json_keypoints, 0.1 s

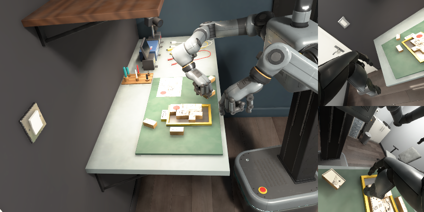R 457 -17 86, 0 0 -100, -61 79 0, 23, tips 17 19 123, 26 73 125, 6 44 75, -13 40 67. L 430 338 251, -1 0 -100, -100 0 1, 46, tips 17 -4 124, 27 -89 125, 6 -43 75, -13 -40 66. Camera 701 1010 827, -2 -80 -60, -99 12 -12
{"right": {"points": [457.4, -16.1, 206.4, 470.3, -33.7, 86.4, 443.8, 0.4, 86.3], "thumb": [16.7, 19.0, 123.4], "index": [25.9, 73.4, 125.1], "middle": [5.6, 43.9, 74.9], "ring": [-13.1, 40.1, 66.6]}, "left": {"points": [431.2, 337.6, 370.6, 397.0, 337.4, 251.0, 462.6, 337.7, 250.2], "thumb": [16.5, -4.0, 123.7], "index": [27.4, -88.7, 125.1], "middle": [5.6, -43.5, 74.9], "ring": [-13.1, -40.2, 66.3]}}

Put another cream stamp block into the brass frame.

{"right": {"points": [424.5, -63.2, 206.1, 433.1, -82.2, 85.9, 413.1, -43.9, 86.2], "thumb": [16.9, 18.6, 123.4], "index": [25.4, 73.5, 125.1], "middle": [5.6, 43.9, 74.4], "ring": [-13.2, 40.2, 66.3]}, "left": {"points": [430.8, 337.7, 370.3, 396.5, 337.7, 250.7, 462.4, 337.9, 249.9], "thumb": [16.6, -4.1, 123.7], "index": [26.8, -89.0, 125.1], "middle": [5.6, -44.0, 74.3], "ring": [-13.3, -40.7, 65.8]}}
